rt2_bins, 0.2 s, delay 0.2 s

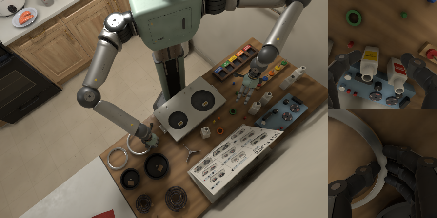R 492 -285 18, 0 -2 -100, 38 92 -2, 5, tips 0 -11 144, 23 9 146, 0 12 147, -23 9 146. L 393 344 185, 0 0 -100, -75 66 0, 53, tips 0 35 145, 23 -92 137, 0 -36 147, -23 -92 137. Base. Camera 826 -130 1204, -41 -1 -91, 26 96 -13

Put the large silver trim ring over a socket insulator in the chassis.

0 125 134 157 128 128 139 255 128 128 128 128 128 128 128 128 128 128 128 128 128 128 128 128 128 128 105 128 128 128 128 131 128 128 128 128 128 131 128 128 128 128
